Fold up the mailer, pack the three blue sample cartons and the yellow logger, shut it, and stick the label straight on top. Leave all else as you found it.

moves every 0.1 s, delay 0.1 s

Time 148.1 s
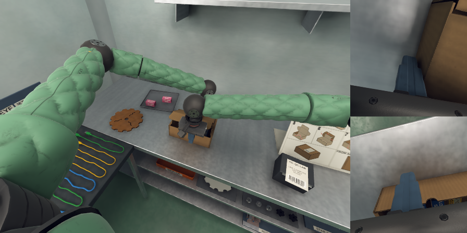C543 R519643354501600502407500537000e638569320 L541658407500600500462500408000e427553383

R505508506
R506505507
R506506509
R506508510
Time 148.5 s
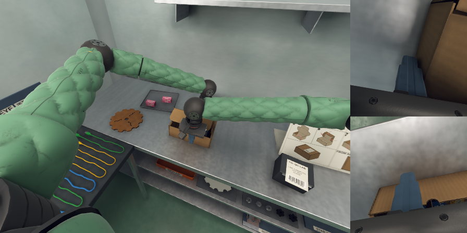C543 R520647357501600503407500538000e638570320 L541657407499600499462499408000e427553383

R506509510 L500501497
R505508509 L500502498
R505508509 L500503498
R505509509 L500505497
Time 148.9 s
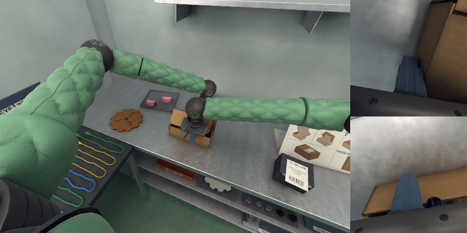C543 R522650361501600502407500538000e638573319 L541658407500600499462499408000e427553383

R504511507 L499508497
R503513504 L499510498
R501514500 L499512498
R500513497 L499511497
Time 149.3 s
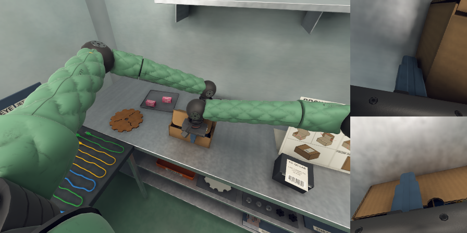C543 R523655364500600501408500538000e638576319 L541659407500600499462499408000e427555384

R499512494 L499511497
R498510492e498507500 L499511497
R496502486 L500510499503500499500
R493492480 L500508500505500498500
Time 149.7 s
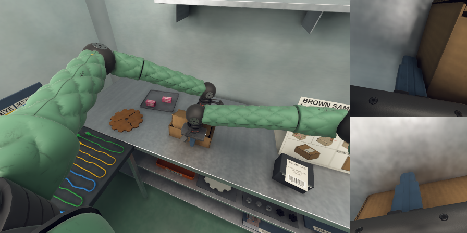C543 R522661362500600501408500538000e637579319 L541661407500600499462498408000e427556383

R491480477 L501506501507500497500
R491472477 L502504502508501497500
R493470482 L501503502508501497500
R496475487e500488502 L501503501507500497500
